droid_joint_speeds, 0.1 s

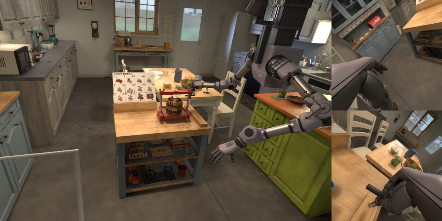R joints 13 28 68 -6 -66 67, 478 -596 911, -1 1 -100, 38 -93 -1, 12, tips 14 32 123, 21 58 125, 5 59 126, -12 41 58, -27 38 53. L joints -48 67 111 12 -24 56, 331 483 951, 0 0 -100, -100 0 0, 96, tips 15 12 123, 26 -105 124, 5 -106 125, -16 -106 122, -40 -102 103. Torso joints 604. Base. Camera 627 1383 1653, 4 -90 -43, -99 -8 7

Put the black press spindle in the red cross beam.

[0.20, 0.03, 0.51, 0.44, -0.56, -0.87, 1.00, 0.000, 0.000, 0.000, 0.000, 0.000, 0.000, 0.000, 0.000, 0.000, -0.001, 0.009, -0.008, 0.000, 0.000, 0.000, -0.02, 0.03, -0.01, -0.04, 0.02, 0.06, 0.00, 0.000, 0.000, 0.000, 0.000, 0.000, 0.000, 0.000, 0.000, 0.000, 0.000, 0.000, 0.000, 0.000, 0.000, 0.000, 0.000, 0.000, 0.000, 0.00]
